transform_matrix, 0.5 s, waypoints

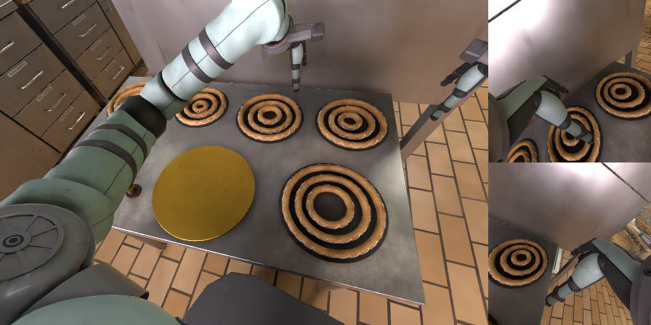R 617 -127 195, 4 25 -97, 99 -13 1, 61, tips 13 -11 103, 13 89 104, 5 37 62. L 615 141 188, 2 -28 -96, -99 -14 2, 60, tips 13 11 103, 13 -88 104, 5 -36 62. Base. Head 27 45. Camera 184 36 502, 45 32 -84, 44 -89 -11
right matrix: 0.119 0.992 0.041 0.617 0.959 -0.125 0.253 -0.127 0.256 0.009 -0.967 0.195; gripper: 0.061; thumb: 0.013 -0.011 0.103; index: 0.013 0.089 0.104; middle: 0.005 0.037 0.062
left matrix: 0.142 -0.990 0.016 0.615 -0.951 -0.141 -0.276 0.141 0.276 0.024 -0.961 0.188; gripper: 0.060; thumb: 0.013 0.011 0.103; index: 0.013 -0.088 0.104; middle: 0.005 -0.036 0.062
base: 0.000 0.000 0.000
head: 0.467 0.789

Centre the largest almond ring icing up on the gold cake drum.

right matrix: 0.119 0.992 0.041 0.617 0.959 -0.125 0.253 -0.126 0.256 0.009 -0.967 0.195; thumb: 0.013 -0.010 0.103
left matrix: 0.123 -0.992 0.036 0.618 -0.958 -0.128 -0.258 0.126 0.260 -0.003 -0.965 0.192; thumb: 0.013 0.010 0.103; index: 0.013 -0.089 0.104
